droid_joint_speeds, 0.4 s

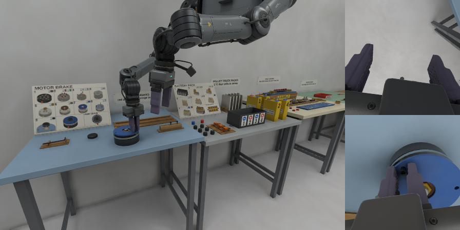R joints 28 17 -24 51 -59 -60 -12, 508 -257 919, -1 0 -100, 99 -16 -1, 17. L joints 52 -6 -26 38 -76 -66 28, 587 6 1095, 3 -12 -99, -94 -34 1, 82. Torso joints 701. Base. Camera 984 382 1238, -74 -60 -31, -63 78 0

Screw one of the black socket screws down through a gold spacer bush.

[0.01, -0.01, -0.01, -0.02, 0.02, 0.00, -0.01, 0.93, 0.00, 0.00, 0.00, 0.00, 0.00, 0.00, 0.00, 0.13, 0.000, 0.000, 0.000, 0.000]
